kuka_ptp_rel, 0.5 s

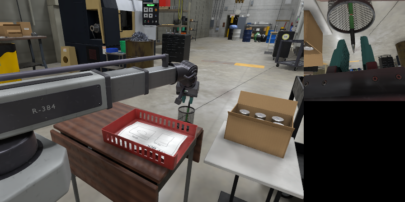R joints 18 118 118 15 -65 -31, 741 -183 850, 47 9 -88, -17 98 0, 24. Torso joints 541. Base. Camera -71 -461 1184, 80 47 -38, 51 -86 2

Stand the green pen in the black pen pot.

PTP_REL {A1 -0.08, A2 0.8, A3 0.8, A4 -0.38, A5 -0.49, A6 0.22}
SET_torso({t1 24.5})
